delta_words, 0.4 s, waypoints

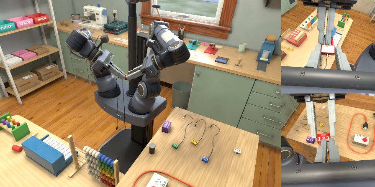R -68 408 744, 78 62 -10, -13 0 -99, 4. L -35 408 749, -84 53 11, 13 0 99, 29. Camera 836, 1 56 83, 100 -2 0

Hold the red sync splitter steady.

R away 1 tipaway 0 close 4 L right 0 tipaway 0 close 29
